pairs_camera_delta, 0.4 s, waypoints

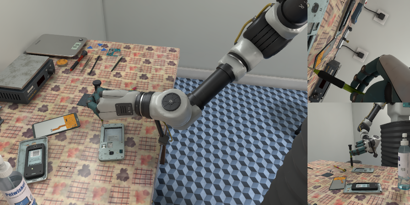R -145 -13 720, -55 -37 75, -83 33 -44, 4, tips 15 37 124, 24 57 125, 6 57 125, -10 37 58, -21 40 53. Camera 577, 1 -76 -65

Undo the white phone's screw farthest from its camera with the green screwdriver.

position x=+3 y=+0 z=+2 rotation rx=+0.6 ry=-24.3 rz=-21.2 grip=-4 thumb thumb_x=+3 thumb_y=+27 thumb_z=-12 index index_x=-2 index_y=-13 index_z=-5 middle middle_x=-1 middle_y=-15 middle_z=-8 ring ring_x=+0 ring_y=+0 ring_z=+0 little little_x=+0 little_y=+0 little_z=+0
